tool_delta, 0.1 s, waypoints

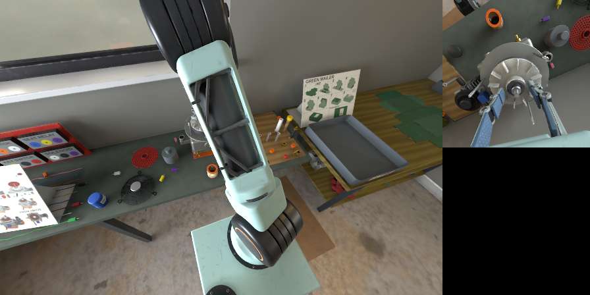R -85 525 601, -2 98 18, -100 0 -9, 61. Base. Camera 1539, 0 79 61, 100 0 0

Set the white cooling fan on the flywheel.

R494502462501500500503 B500500500
